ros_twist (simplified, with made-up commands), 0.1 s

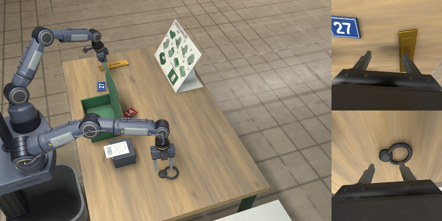R 651 -446 61, -5 -27 -96, 98 -20 0, 64. L 600 415 78, 20 -6 -98, 24 97 -1, 80. Base. Camera 294 -1240 1350, 29 64 -72, 92 -38 3

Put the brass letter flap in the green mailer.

right_twist: {linear: {x: 0.000, y: 0.000, z: 0.000}, angular: {x: 0.00, y: 0.00, z: 0.00}}
right_gripper: {position: 0.064}
left_twist: {linear: {x: 0.142, y: 0.222, z: -0.055}, angular: {x: 0.00, y: -0.07, z: 0.73}}
left_gripper: {position: 0.080}
cmd_vel: {linear: {x: 0.000, y: 0.000}, angular: {z: 0.00}}
